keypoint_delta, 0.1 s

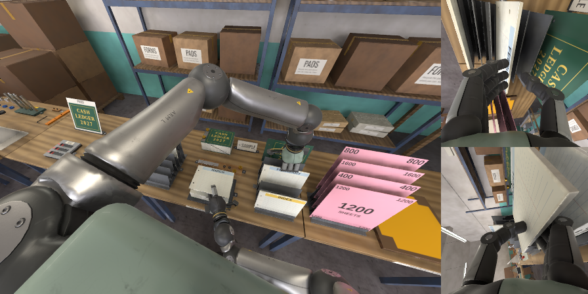R -41 686 345, -23 19 95, 4 98 -19, 0, tips 0 12 133, 23 29 147, 0 29 147, -23 29 147. L 305 552 389, 21 96 17, 16 -21 97, 21, tips 0 20 145, 23 -18 147, 0 -18 147, -23 -18 146. Base. Camera 819, 0 75 66, 100 0 0

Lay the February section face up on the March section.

R499500500500499501500499501t500510492i500486496m500486496r500487497 L507508499501497509499502502t500500500i500500500m500500500r500500500 B500500500
